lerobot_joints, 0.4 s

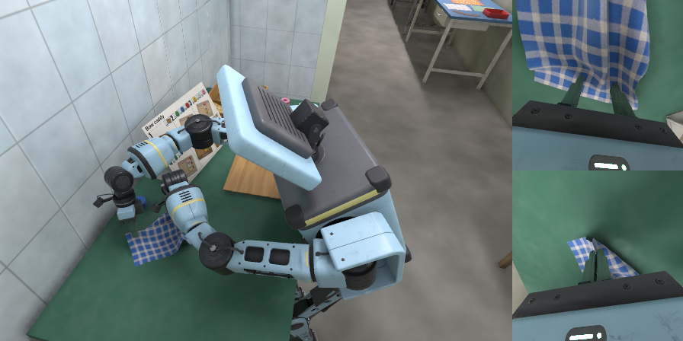R joints 118 17 -99 54 111 -73 25, 649 -96 53, -4 31 -95, 13 -94 -32, 2. L joints 101 -17 -78 57 66 -94 85, 491 -154 13, 0 0 -100, 24 -97 0, 49. Torso joints 372. Base. Camera 371 554 912, -15 -71 -68, -98 18 3
{"right_j1.pos": 118.4, "right_j2.pos": 17.0, "right_j3.pos": -99.0, "right_j4.pos": 54.2, "right_j5.pos": 111.5, "right_j6.pos": -73.2, "right_j7.pos": 25.4, "right_grip.pos": 2, "left_j1.pos": 101.0, "left_j2.pos": -16.9, "left_j3.pos": -78.3, "left_j4.pos": 57.1, "left_j5.pos": 65.6, "left_j6.pos": -94.4, "left_j7.pos": 85.4, "left_grip.pos": 44, "t1.pos": 372.5, "forward.pos": 0.0, "left.pos": 0.0, "turn_left.pos": 0.0}

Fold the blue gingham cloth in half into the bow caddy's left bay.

{"right_j1.pos": 118.3, "right_j2.pos": 17.0, "right_j3.pos": -99.0, "right_j4.pos": 54.0, "right_j5.pos": 111.6, "right_j6.pos": -73.2, "right_j7.pos": 25.3, "right_grip.pos": 0, "left_j1.pos": 100.8, "left_j2.pos": -17.2, "left_j3.pos": -78.5, "left_j4.pos": 56.5, "left_j5.pos": 65.4, "left_j6.pos": -94.2, "left_j7.pos": 85.1, "left_grip.pos": 41, "t1.pos": 372.2, "forward.pos": 0.0, "left.pos": 0.2, "turn_left.pos": 0.0}
